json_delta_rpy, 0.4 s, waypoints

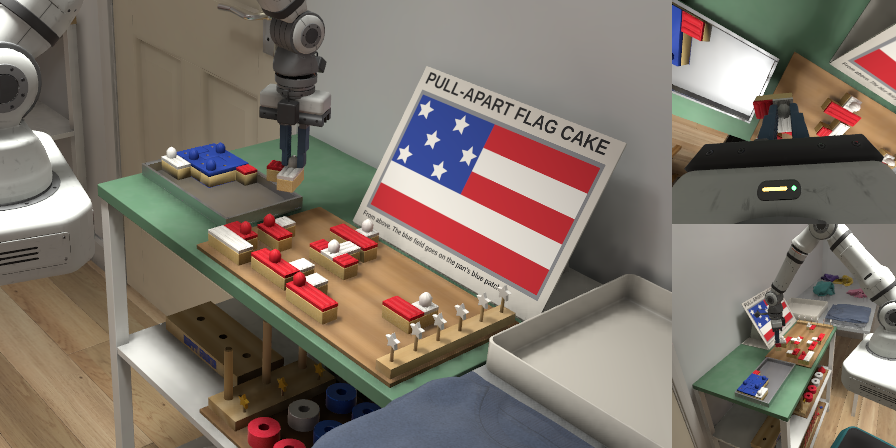R 556 93 124, 0 -1 -100, 72 -70 1, 17. Base. Camera -118 -1354 803, 42 79 -45, 89 -44 5

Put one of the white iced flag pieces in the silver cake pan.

{"arm": {"position": {"x": -29.2, "y": 108.4, "z": -0.9}, "rotation": {"roll": 0.2, "pitch": 0.2, "yaw": 36.7}, "grip": 0.00}, "base": {"forward": 0.1, "left": 0.0, "turn_left": 0.0}}
